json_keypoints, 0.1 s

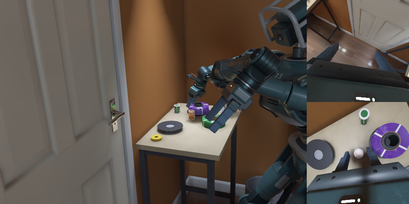R 407 -504 93, 35 -25 -90, -56 -83 1, 51. L 417 440 371, 66 8 -75, -4 -99 -14, 110. Base. Camera 530 1272 719, 5 -95 -32, -100 -3 -6
{"right": {"points": [365.4, -474.0, 201.1, 427.5, -474.5, 92.5, 387.4, -533.1, 93.0]}, "left": {"points": [337.3, 430.5, 460.8, 414.5, 375.7, 362.4, 419.2, 504.4, 380.3]}, "base": [0.0, 0.0, 0.000]}

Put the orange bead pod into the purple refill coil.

{"right": {"points": [366.3, -476.5, 197.7, 426.4, -472.0, 88.0, 388.3, -532.0, 87.8]}, "left": {"points": [337.3, 430.5, 460.9, 414.4, 375.7, 362.5, 419.1, 504.4, 380.4]}, "base": [0.0, 0.1, 0.000]}
